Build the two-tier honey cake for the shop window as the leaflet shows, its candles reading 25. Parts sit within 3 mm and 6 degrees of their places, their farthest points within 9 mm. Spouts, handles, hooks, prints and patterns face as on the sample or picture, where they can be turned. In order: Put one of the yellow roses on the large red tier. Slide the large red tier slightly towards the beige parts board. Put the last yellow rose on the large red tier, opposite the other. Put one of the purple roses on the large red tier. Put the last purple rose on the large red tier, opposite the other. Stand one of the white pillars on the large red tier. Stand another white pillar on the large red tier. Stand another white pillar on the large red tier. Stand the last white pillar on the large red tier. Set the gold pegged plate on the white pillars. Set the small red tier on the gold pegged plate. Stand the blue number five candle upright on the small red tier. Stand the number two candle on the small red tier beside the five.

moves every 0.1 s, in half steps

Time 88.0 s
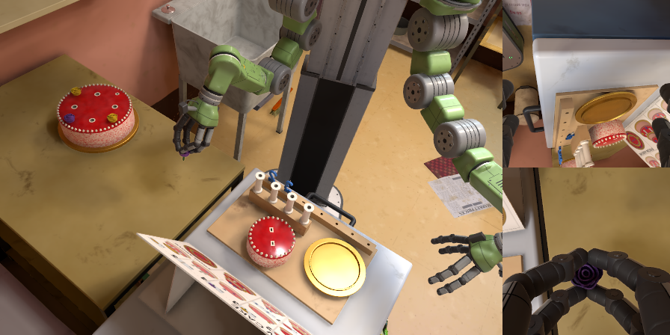C550 R470702436462584461430501571000t519495646i518508647m482507645r482493646e533693510 L640721365442581505457475413126t519574646i518426646m482426646r482574646e654675436

R407502568502530500500
R411502572502530500500
R415502574502530500500
R417504578502530498500
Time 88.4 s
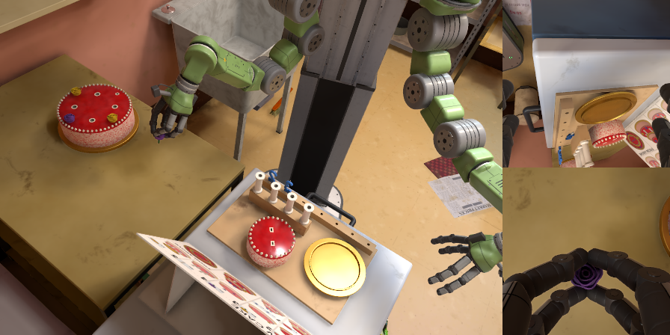C550 R453703448456585470444501583000t519495646i518508647m482507645r482493646e528693510 L639721365442581505457475413126t519574646i518426646m482426646r482574646e654675436

R420504582504530496500
R422502584504530496500
R424502585504530498500
R426504587504530496500
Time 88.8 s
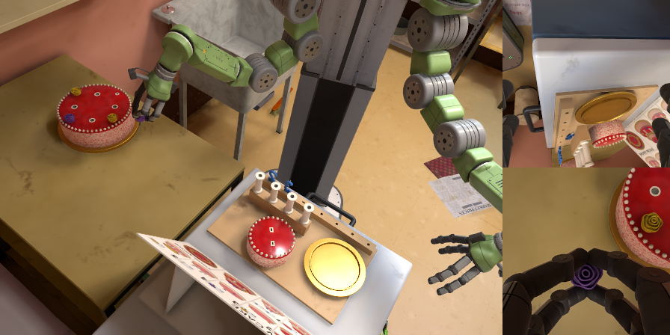C550 R436704465454587481463501593000t519495646i518508647m482507645r482493646e522691510 L639720365442581505457475413126t519574646i518426646m482426646r482574646e654675436

R430504591504528494500
R434502593504528494500
R436502595504528494500
R438502597504528492500
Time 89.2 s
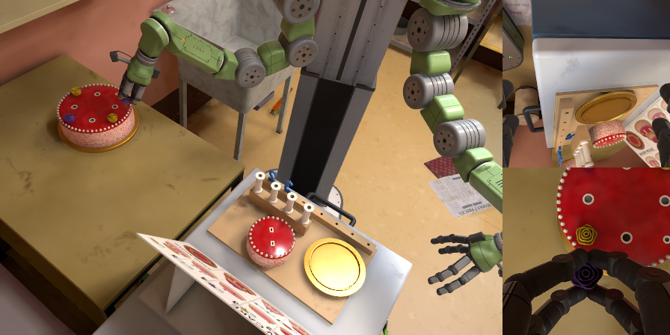C550 R420705487456590494485500599000t519495646i518508647m482507645r482493646e512688511 L639720365442581505457475413126t519574646i518426646m482426646r482574646e654675436

R440502597504528492500
R442502599504526492500
R446504598502526492500
R456518586502522492500
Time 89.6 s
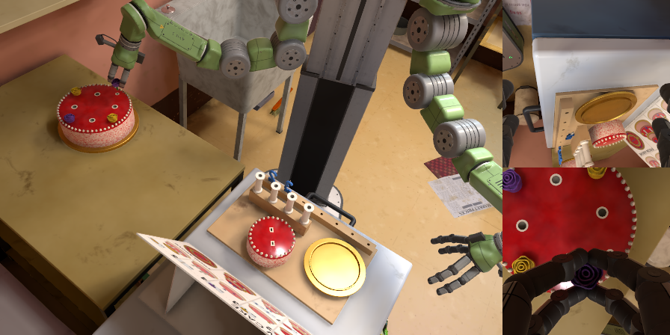C550 R408706507462593503504499600000t519495646i518508647m482507645r482493646e501683515 L639720365442581505457475413126t519574646i518426646m482426646r482574646e654675436

R467532568502516494500
R482538539502510496500
R495532516
R502520504t499507497i500487494m500490496r500511495
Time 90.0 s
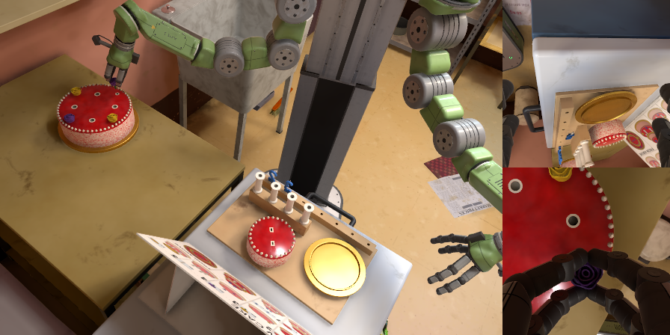C550 R405714514466594505510498599000t519495646i518508647m482507646r482493646e497684517 L639720365442581505457475413126t519574646i518426646m482426646r482574646e654675436

Rt499505498i500489495m500492497r500509496
R502498502500500502500
hold
R500500502
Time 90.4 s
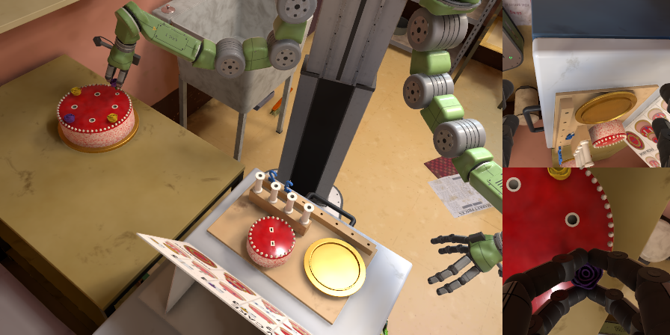C550 R405714514465593506510498599000t519495646i518509647m482507646r482493646e498685517 L639720365442581505457475413126t519574646i518426646m482426646r482574646e654675436

R502508500500500504500
R504516500500500506500
R504520500
R502520502500500502500
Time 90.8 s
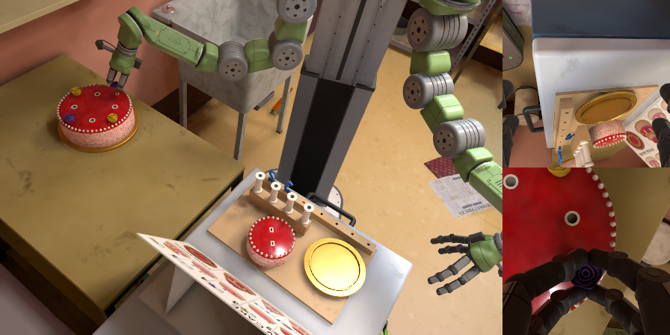C550 R405717514462592506510498599000t519495646i518509647m482507646r482493646e500687517 L639720365442581505457475413126t519574646i518426646m482426646r482574646e654675436

R502520502
R502522502
R500526502
R502536502t499506497i500487494m500491496r500510495
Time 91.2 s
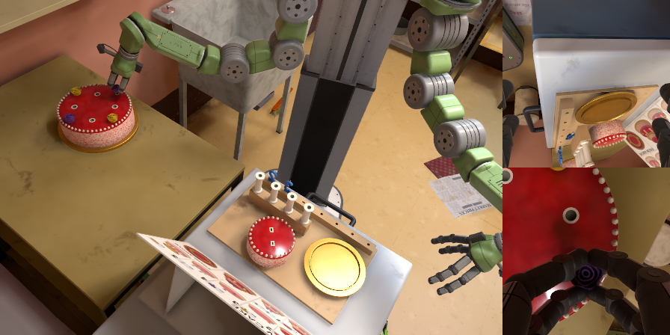C550 R405721514461592506510498599000t519495646i518508647m482507646r482494646e501689517 L640721365442581505457475413126t519574646i518426646m482426646r482574646e654675436

R500540502t499507497i500486494m500489495r500512495
R500538500t499508496i500485493m500488494r500513494
R500528500
hold
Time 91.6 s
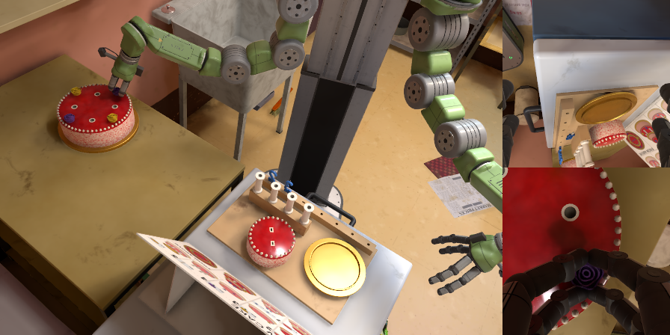C550 R405723514461592506510498599000t519495646i518509647m482507645r482494645e502690517 L640721365442581505457475413126t519574646i518426646m482426646r482574646e654675436

hold
R500520502
R500512502m500488495
R500506502t499503498i500491495m500493497r500507497
R500502502t499494500i500501498m500503500r500496500
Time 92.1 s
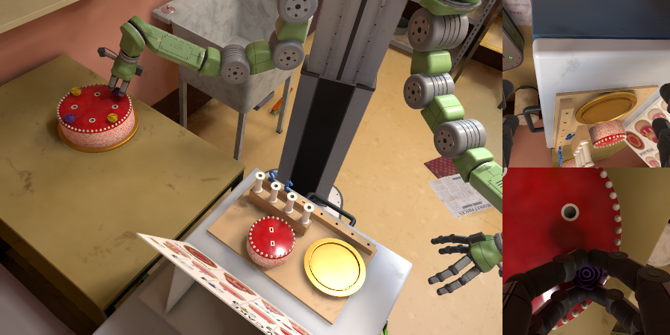C550 R405723514462592506510498599000t519495646i518509647m482507645r482494645e502690517 L639721365442581505457475413126t519574646i518426646m482426646r482574646e654675436

R502500502t499487501i500509500m500510502r500489502
Rt499486502i500510501m500512502r500487502
Rt500488501i500510501m500512502r500487502
Rt500496500i500504500m500509501r500489501
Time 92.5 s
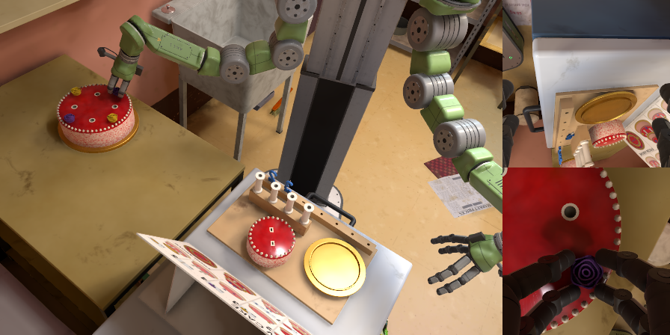C550 R405723514462592506510498599020t518481647i518517647m482517646r482485646e502690517 L639720365442581505457475413126t519574646i518426646m482426646r482574646e654675436

R500502502t500501500i500501500m500506501r500492501
Rt500502500m500501500r500493501
R500500502m500498500r500495502
R500488500m500497500
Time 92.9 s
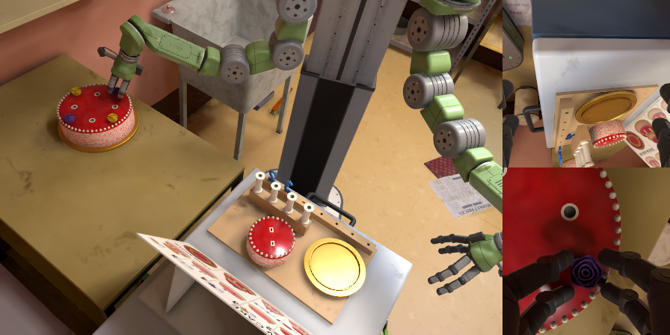C550 R405723514462592506510498599021t518482647i518519647m482521647r482480646e502690517 L639720365442581505457475413126t519574646i518426646m482426646r482574646e654675436

R502472496500498500500t500496500i500503500m500501500r500492502
R505454478500494502500t500494500i500506500m500505500r500494500
R510446458500490504500r500498500
R519456429500484506500r500501499
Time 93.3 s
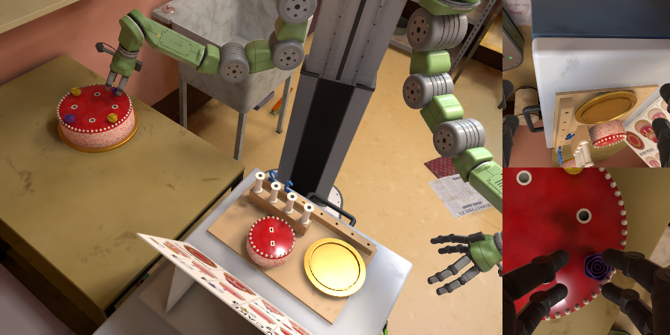C550 R406715510461592504506498600030t518477647i518523647m482523647r482473647e501687516 L639720365442581505457475413126t519574646i518426646m482426646r482574646e654675436

R526472405498478506500
R533484394498476506500
R535486394498476506500r500501500
R539488396498476508500
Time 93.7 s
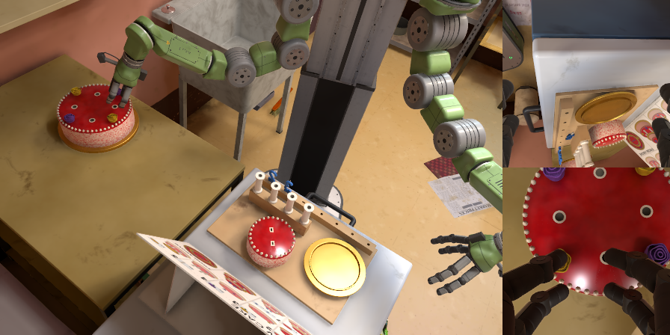C550 R412711488456590498490498600032t518476647i518524647m482525647r482475647e506688510 L639720365442581505457475413126t519574646i518426646m482426646r482574646e654675436

R544490398496474508500
R552492402496474506500
R556490403496474506500
R560490407496474506500
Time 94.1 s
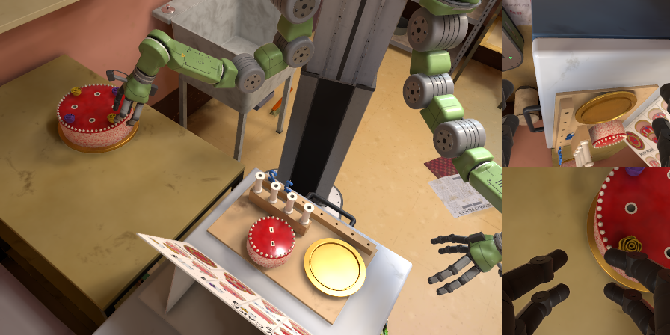C550 R423709467453587488472498596032t518476647i518524647m482525647r482475647e513690506 L639720365442581505457475413126t519574646i518426646m482426646r482574646e654675436

R564492411496474506500
R570492415496474504500
R577490421496474504500
R583490426496474504500
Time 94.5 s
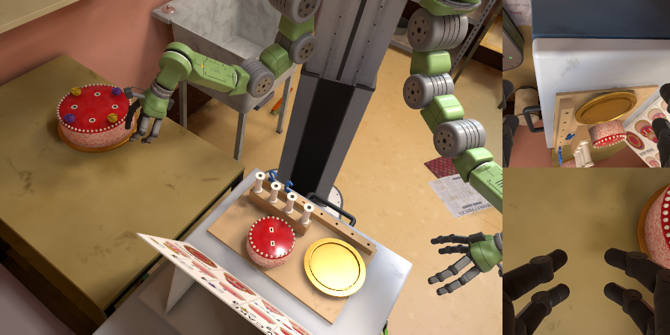C550 R437707448452585477455499589032t518476647i518524647m482525647r482475647e520692504 L639721365442581505457475413126t519574646i518426646m482426646r482574646e654675436

R587490432494474504500
R591490440494474504500
R596490444496472504500
R600490452496472502500
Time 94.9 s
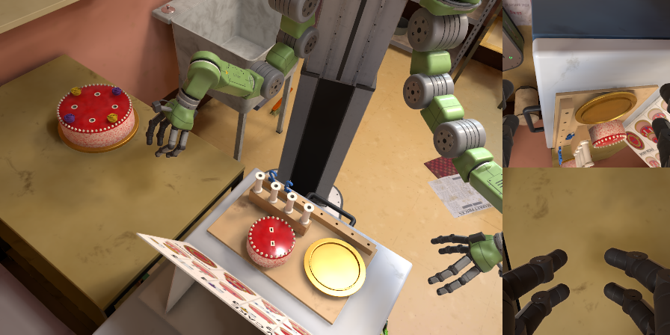C550 R457705434454582466439499579032t518476647i518524647m482525647r482475647e528694506 L639720365442581505457475413126t519574646i518426646m482426646r482574646e654675436

R602490457496472502500
R605492465496472500500
R607492471496472500500e531500525
R607492477496472500500e529500527
